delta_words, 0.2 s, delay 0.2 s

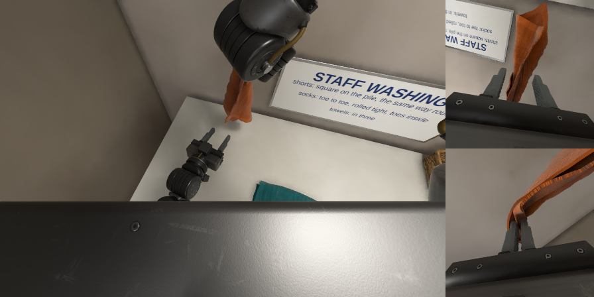R 62 232 499, -10 15 98, -44 88 -18, 7. L -11 511 311, 48 17 86, -88 0 48, 51. Base. Head 0 63. Camera 818, 0 89 45, 100 0 0

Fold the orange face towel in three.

R left 4 up 2 near 3 tipaway 0 close 1 L left 2 up 1 near 3 tipaway 0 B500500500 E500500
